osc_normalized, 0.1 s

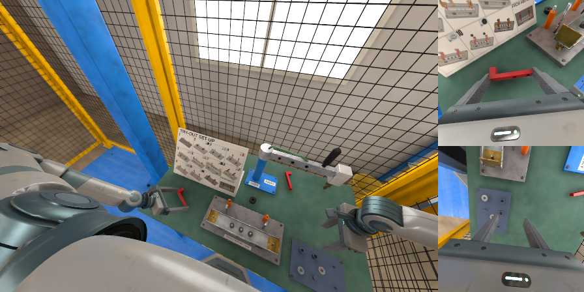R 407 -303 1012, 0 0 -100, 100 -1 0, 72. L 349 348 893, 55 -43 -72, -55 -83 8, 118. Base. Camera 128 32 1668, 63 26 -73, 39 -92 0

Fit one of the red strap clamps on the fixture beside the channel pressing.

[0.000, 0.000, 0.000, 0.000, 0.000, 0.000, -0.12, 0.004, -0.050, 0.085, -0.100, 0.121, 0.109, -0.69, 0.000, 0.000, 0.000]
